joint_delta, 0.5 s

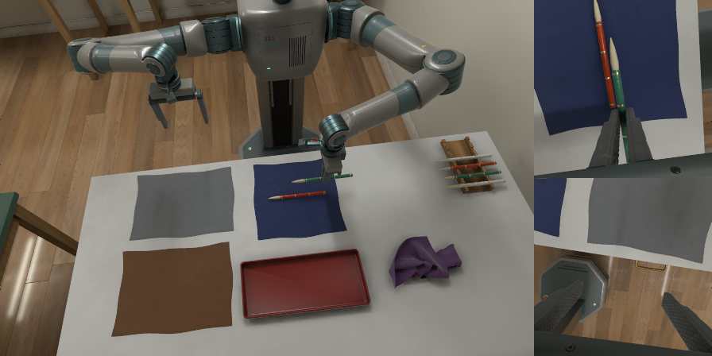R joints 120 77 -92 137 -65 103 -117, 363 -377 1072, 0 0 -100, 0 -100 0, 128. L joints 103 25 -105 105 100 -78 -14, 570 75 939, -1 1 -100, -100 2 1, 11. Torso joints 663. Base. Camera 1136 -133 1934, -51 1 -86, 11 99 -6

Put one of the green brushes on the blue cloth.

R501499501500502500501500 L471399500429490517532497 B500500500
